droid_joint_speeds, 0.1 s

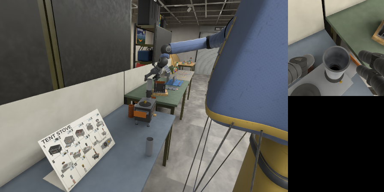R joints 84 78 -97 123 -67 -50 -109, 696 -585 412, 57 -38 -73, -55 -84 1, 80, tips 0 -52 176, 15 50 178, -15 50 178. Torso joints 899. Base. Camera 182 664 721, 39 -85 -34, -90 -43 5

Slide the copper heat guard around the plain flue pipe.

[0.20, -0.02, 0.22, -0.17, -0.31, 0.54, -0.16, 0.47, 0.000, 0.000, 0.000, 0.000, 0.000, 0.000, 0.000, 0.000, 0.000, -0.001, 0.000, 0.000, 0.00]
